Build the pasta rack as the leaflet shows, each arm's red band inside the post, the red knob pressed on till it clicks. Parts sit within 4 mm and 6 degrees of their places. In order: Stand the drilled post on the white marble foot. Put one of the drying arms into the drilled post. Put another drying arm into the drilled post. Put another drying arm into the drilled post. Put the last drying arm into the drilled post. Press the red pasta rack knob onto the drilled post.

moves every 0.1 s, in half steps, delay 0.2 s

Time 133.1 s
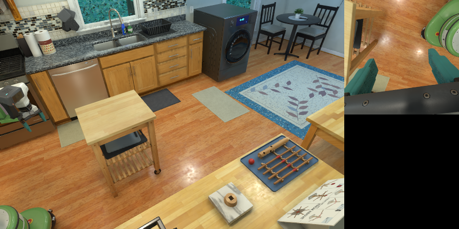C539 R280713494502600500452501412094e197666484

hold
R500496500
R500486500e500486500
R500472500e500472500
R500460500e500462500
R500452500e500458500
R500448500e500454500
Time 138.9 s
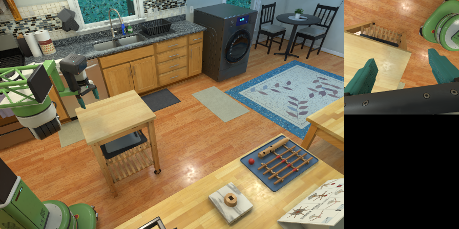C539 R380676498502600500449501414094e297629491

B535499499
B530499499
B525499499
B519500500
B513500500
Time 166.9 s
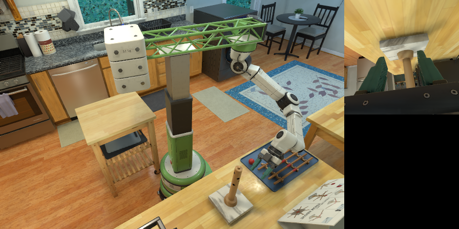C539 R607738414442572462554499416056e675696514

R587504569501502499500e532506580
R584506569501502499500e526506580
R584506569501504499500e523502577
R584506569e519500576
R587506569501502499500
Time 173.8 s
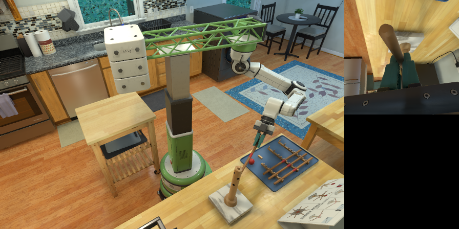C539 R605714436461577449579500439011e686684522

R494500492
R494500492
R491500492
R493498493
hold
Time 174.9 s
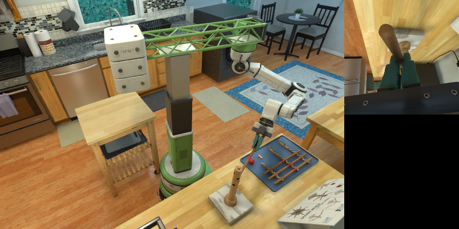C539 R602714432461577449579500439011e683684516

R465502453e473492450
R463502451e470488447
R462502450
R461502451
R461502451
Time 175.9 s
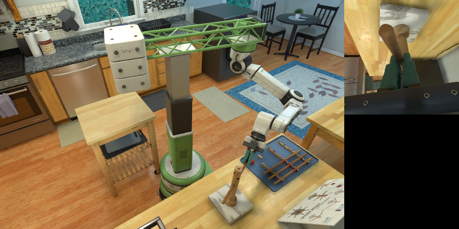C539 R583715408461577450579500439011e667681493

R484500476
R490500488
R494500494
R499502499499500501500
hold
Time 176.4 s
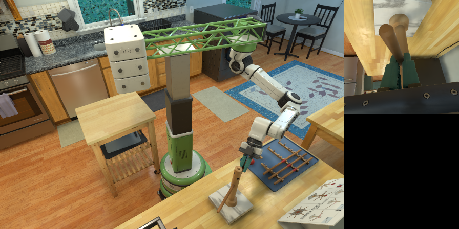C539 R577716400461577449579500439011e660679486

R501502501499500501500
R500504500
R500504500499500501500
R500504500
R500504500500500500515
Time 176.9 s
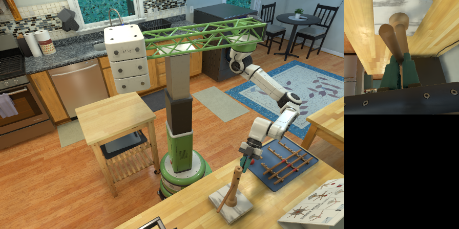C539 R577716400460576448579500439011e660681487

hold
hold
hold
hold
hold
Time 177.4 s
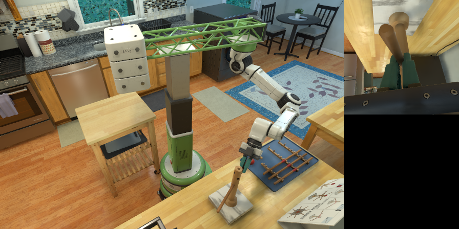C539 R577717400459575448579501439012e661682487

hold
hold
R504488504
R513474512
R532460528500502500500
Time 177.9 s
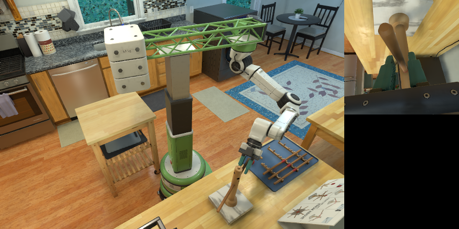C539 R577717400459575448579501439026e661681487

R553456543500506500500
R572464549500508500500e559494557
R582478553500510500500e562498568
R585494553500512500500e557512576
R588508553500512500500e549520579
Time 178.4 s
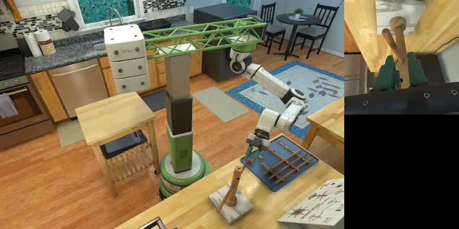C539 R590708410457575449577500436026e674679499

R588518550500510500500e542526584
R588526550501510501500e533532584
R585534547501510501500e525534581
R583538546500510500500e519532579
R583540546500510500500e515530577
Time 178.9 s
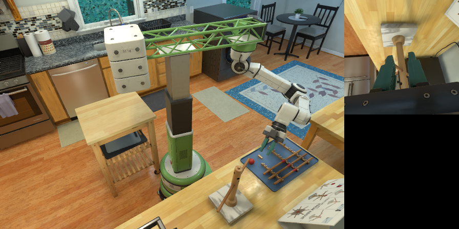C539 R612710422453575453570500429026e683685517

R585542545500510500500
R583544543500510500500
R582544542500510500500
R582544545501510499500e500516552
R582544545501510499500e501512548
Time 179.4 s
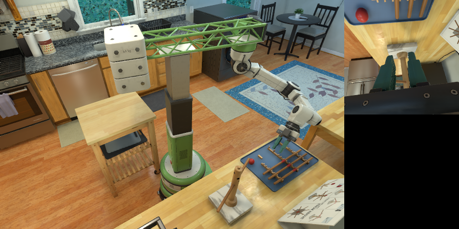C539 R635722435448574457564500423026e686694538

R583544543500510500500e498512542
R582544542500510500500e497512535
R580544543500510500500e498508528
R576544542500510500500e498506523
R566540535500508500500
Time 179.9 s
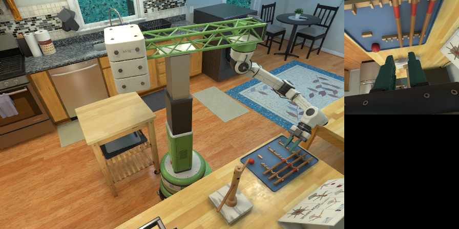C539 R657734446445574462556500417026e686698551

R552536527501506499500
R532528516
R517520508
R506512503500500500500
hold
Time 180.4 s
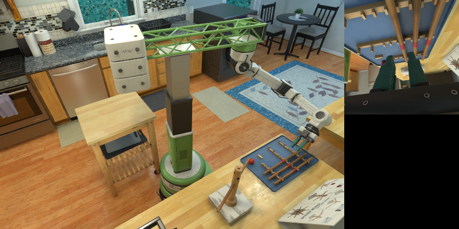C539 R674744455442574466550500414026e685700554

hold
hold
hold
R500512500
R500528500
R499538499
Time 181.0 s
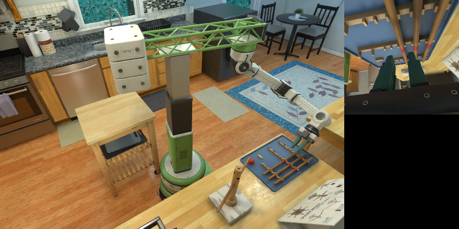C539 R674746455442574466550500414026e684701554

R499542499
R499544499e493510493
R500540500
R501532501
R500524500
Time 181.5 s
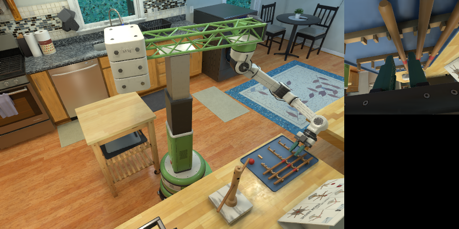C539 R674756455442574466550500414026e682704553

R500512500
hold
hold
R500500500500500500474
hold
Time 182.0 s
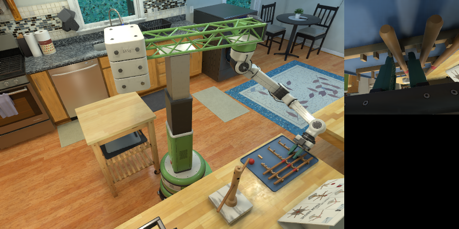C539 R674761455442574466550500414026e681706552

hold
hold
hold
hold
hold
hold
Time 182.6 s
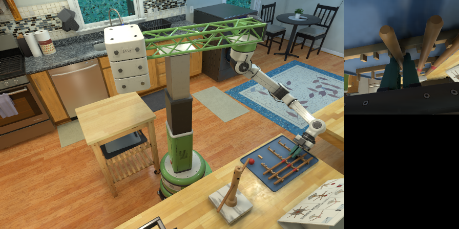C539 R674761455442574466550500414011e681706552

R497484497
R493466496500496500500
R480444486500488500500
R465430475500480500500
R450424466500472500500e510486515
R442426462500466500500
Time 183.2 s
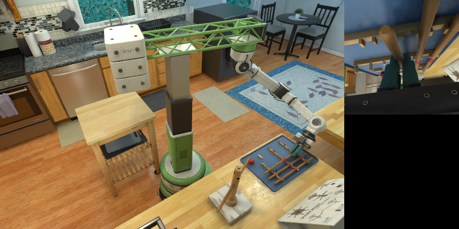C539 R672754454444574464554500416011e682705554

R437430459500464500500
R434432459500464500500
R434434459500464500500
R433434461500464503500e518470467
R430436461500464503500e516468454
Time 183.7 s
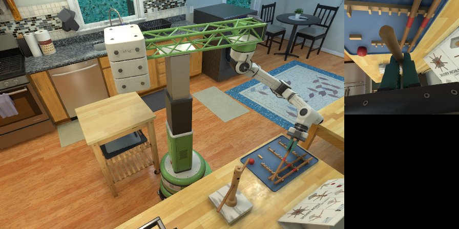C539 R655733442460575448579499439011e685699554

R427438464500464500500
R424442466500462500500
R420446468500464500500
R416452472500464500500
R412456477501464501500
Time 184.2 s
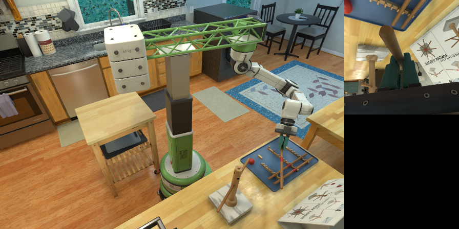C539 R637718433478575438594500466011e687693541

R410460481501466501500
R408466484500468500500e450474381
R404472491500468500500e439474381
R401476500500470500500e425478384
R401480505500470500500e412482392
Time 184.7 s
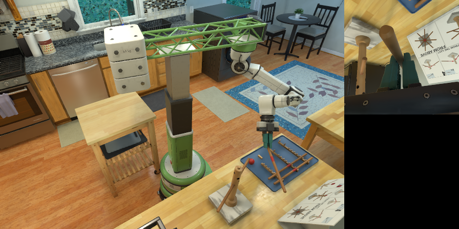C539 R611706427500576435600500500011e675686505

R401484511500472500500e407466398
R400488518500474500500e408436402
R400492524500474500500e403418408
R402492525501474501500e395416419
R403494526501476501500e387424433
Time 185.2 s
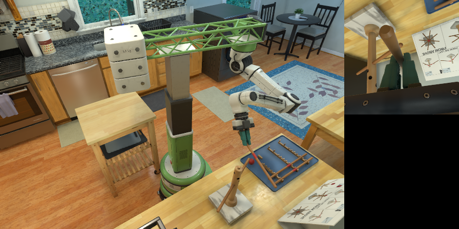C539 R586702429516576437597500524011e656677482

R402496528501476501500e381428445
R400498526500476500500e376434456
R400496526500476500500e372436469
R402498525501476501500e372446483
R400500521501476501500e370456495
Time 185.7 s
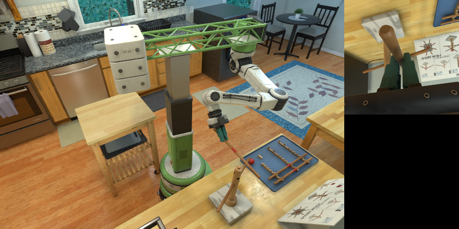C539 R559701436530576443588500547011e624657465

R399504517501476501500e373460506
R400508507499476501500e373456517
R404512491499478501500e373464526
R410516470501480501500e385472534
R421520450501480501500e396490539
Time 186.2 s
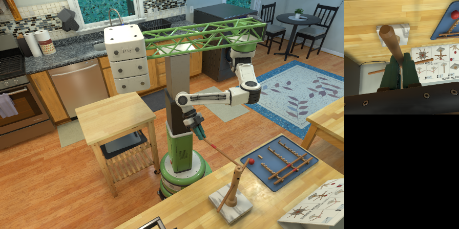C539 R532701441543576452575500566011e588644464

R438520444500484503500e412514535
R455518449500490503500
R475516462499494501500
R491510475
R500506486500500500500
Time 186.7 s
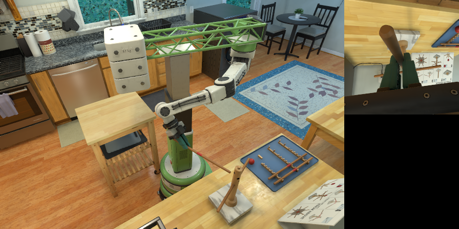C539 R513706430550577461562500578011e561644474

hold
hold
hold
hold
R504498498499498499500
R508496497
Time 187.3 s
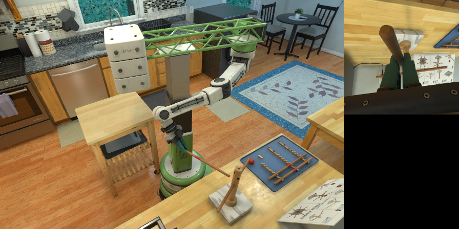C539 R511707426550577461561500579011e559646475

R510498496
R508500494
R508500494
R508500494
R508500494
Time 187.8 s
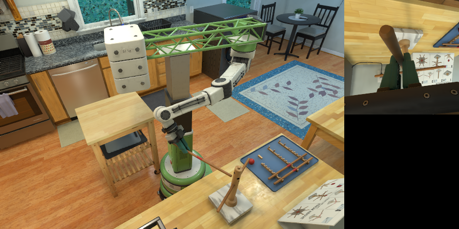C539 R513707425551577461561500580011e560645475

R508500494
R510498493
R510498493
R510500493
R508500494
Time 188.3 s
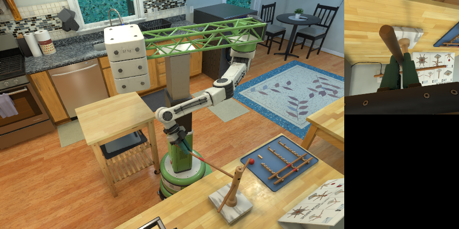C539 R515707424551577461561500580011e562645474

R508500494
R507500493
hold
hold
hold
